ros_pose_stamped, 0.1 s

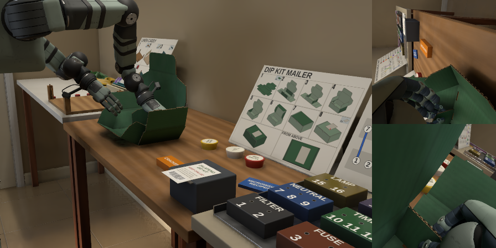R 505 -175 845, 36 3 -93, 7 -100 0, 0, tips 12 32 104, 17 42 105, 6 41 106, -11 39 102. L 343 -76 909, 62 3 -79, -5 100 1, 45, tips 13 -10 104, 18 -68 105, 3 -68 105, -11 -69 102. Base. Camera -124 -1331 1198, 51 83 -25, 85 -52 0
right_pose: {position: {x: 0.5053, y: -0.1748, z: 0.8447}, orientation: {x: -0.983, y: -0.034, z: -0.182, w: 0.008}}
right_gripper: {position: 0.0000}
right_thumb: {thumb_x: 0.0125, thumb_y: 0.0317, thumb_z: 0.1044}
right_index: {index_x: 0.0165, index_y: 0.0416, index_z: 0.1052}
right_middle: {middle_x: 0.0058, middle_y: 0.0408, middle_z: 0.1057}
right_ring: {ring_x: -0.0113, ring_y: 0.0385, ring_z: 0.1020}
left_pose: {position: {x: 0.3434, y: -0.0756, z: 0.9093}, orientation: {x: -0.021, y: 0.945, z: 0.010, w: 0.328}}
left_gripper: {position: 0.0454}
left_thumb: {thumb_x: 0.0127, thumb_y: -0.0102, thumb_z: 0.1042}
left_index: {index_x: 0.0181, index_y: -0.0682, index_z: 0.1048}
left_middle: {middle_x: 0.0033, middle_y: -0.0681, middle_z: 0.1052}
left_ring: {ring_x: -0.0108, ring_y: -0.0685, ring_z: 0.1022}
base: {forward: 0.0000, left: 0.0000, turn_left: 0.000}

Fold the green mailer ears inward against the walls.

right_pose: {position: {x: 0.5043, y: -0.1755, z: 0.8410}, orientation: {x: -0.984, y: -0.032, z: -0.178, w: 0.009}}
right_thumb: {thumb_x: 0.0091, thumb_y: 0.0620, thumb_z: 0.0883}
right_index: {index_x: 0.0164, index_y: 0.0266, index_z: 0.0982}
right_middle: {middle_x: 0.0039, middle_y: 0.0310, middle_z: 0.0998}
right_ring: {ring_x: -0.0086, ring_y: 0.0304, ring_z: 0.0974}
left_pose: {position: {x: 0.3503, y: -0.0213, z: 0.9111}, orientation: {x: -0.022, y: 0.957, z: 0.008, w: 0.290}}
left_gripper: {position: 0.0456}
left_thumb: {thumb_x: 0.0127, thumb_y: -0.0103, thumb_z: 0.1042}
left_index: {index_x: 0.0181, index_y: -0.0684, index_z: 0.1048}
left_middle: {middle_x: 0.0036, middle_y: -0.0677, middle_z: 0.1048}
left_ring: {ring_x: -0.0107, ring_y: -0.0680, ring_z: 0.1022}
base: {forward: 0.0000, left: -0.0001, turn_left: 0.000}
